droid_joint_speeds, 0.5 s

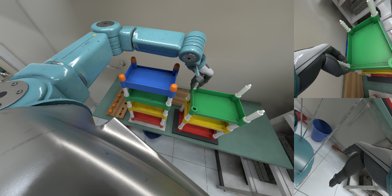R joints -16 29 -53 66 -90 -23 120, 130 -223 600, 4 -4 -100, 92 38 2, 96, tips 15 -12 123, 21 106 124, 4 106 125. L joints 93 33 -89 106 61 -65 44, 504 65 1114, 4 6 -100, -83 55 0, 12, tips 16 -30 124, 21 -58 125, 4 -57 123. Torso joints 411. Base. Head 38 53. Camera 96 45 1459, 47 37 -80, 62 -79 0

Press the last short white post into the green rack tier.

[0.00, 0.00, 0.00, 0.00, 0.01, 0.00, -0.01, 0.00, 0.000, 0.000, 0.000, 0.000, 0.000, 0.000, 0.000, 0.000, 0.000, 0.22, 0.01, 0.16, -0.08, 0.33, -0.17, -0.18, 0.66, 0.000, 0.019, 0.000, 0.000, -0.022, 0.001, 0.000, -0.024, 0.002, 0.000, 0.000, 0.000, 0.000, 0.00, 0.00]
